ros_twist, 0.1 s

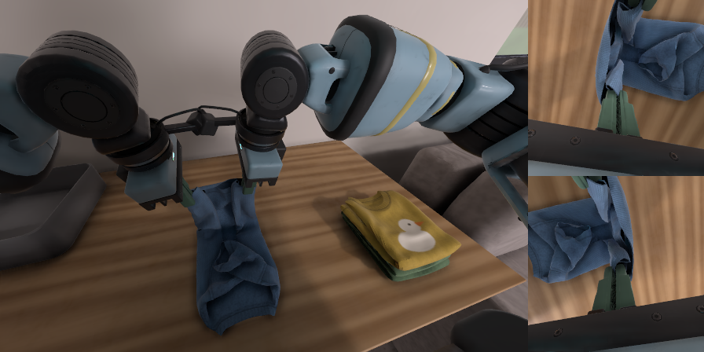R 505 -63 932, 24 14 -96, 97 -2 24, 3. L 504 51 930, 24 -13 -96, -97 -2 -24, 3. Base. Head -16 38. Camera 242 -23 1165, 76 -21 -62, -27 -96 0

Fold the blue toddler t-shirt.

right_twist: {linear: {x: -0.004, y: 0.008, z: 0.004}, angular: {x: 0.00, y: 0.00, z: 0.00}}
right_gripper: {position: 0.002}
left_twist: {linear: {x: 0.000, y: 0.000, z: 0.000}, angular: {x: 0.00, y: 0.00, z: 0.00}}
left_gripper: {position: 0.001}
cmd_vel: {linear: {x: 0.000, y: 0.000}, angular: {z: 0.00}}
head: {pan: 0.00, tilt: 0.00}
